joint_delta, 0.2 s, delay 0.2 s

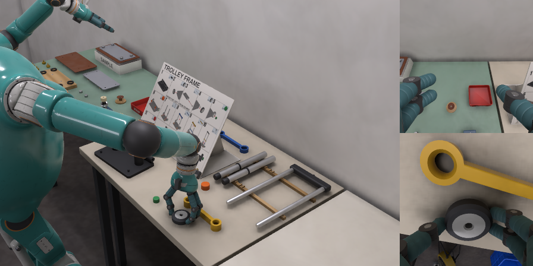R joints 53 83 -75 101 85 -72 102, 320 -453 779, -23 -9 -97, 32 -95 1, 52, tips 0 -33 145, 12 37 146, -12 35 147. L joints 49 62 -6 120 54 -91 126, 537 301 1143, 77 -8 -63, -10 -99 0, 76, tips 0 47 146, 12 -46 147, -12 -46 147. Torso joints 486. Base. Camera -416 -1443 1823, 54 66 -52, 77 -64 -1

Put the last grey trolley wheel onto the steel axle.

R519521523531529483485485t500517496i500489499m500483497 L500500500500500500500501t500500500i500500500m500500500 B500500500
